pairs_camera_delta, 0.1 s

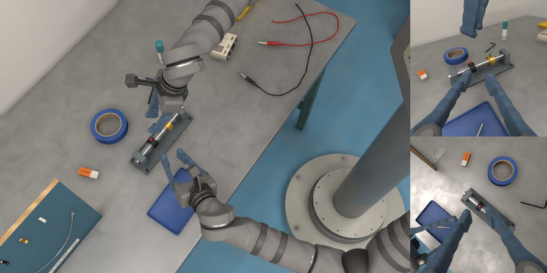R -135 -41 1052, -35 48 80, -23 -88 42, 30. L -88 59 1092, -47 -56 68, 88 -28 38, 30. Camera 1093, -7 -42 -90

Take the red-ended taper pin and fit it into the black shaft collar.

done
